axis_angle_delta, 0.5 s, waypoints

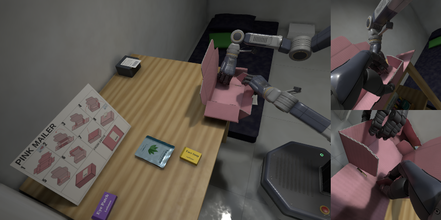R 588 -132 805, 20 4 -98, -11 99 2, 0, tips 17 41 123, 21 52 126, 5 50 124, -12 47 120, -28 49 109. L 453 -77 847, 40 -43 -81, -56 59 -58, 46, tips 15 -16 125, 21 -77 125, 4 -77 125, -13 -78 122, -27 -80 109. Base. Camera 474 750 1613, 34 -56 -76, -91 -38 -14

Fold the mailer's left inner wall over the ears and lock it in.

right position: -0.2 -0.1 -2.0; rotation: -0.31 0.95 -0.06 1.3; thumb: 0.3 3.6 -2.1; index: -0.2 -2.6 -1.3; middle: 0.0 -0.9 -0.5; ring: 0.0 -0.2 -0.1; little: 0.0 0.0 0.0
left position: 3.4 1.5 1.5; rotation: -0.31 0.36 -0.88 0.3; gripper: 4.5; thumb: -0.1 0.0 0.0; index: 0.0 0.0 0.0; ring: 0.0 -0.1 0.0; little: 0.0 0.0 0.0
base: 0.0 0.0 0.0
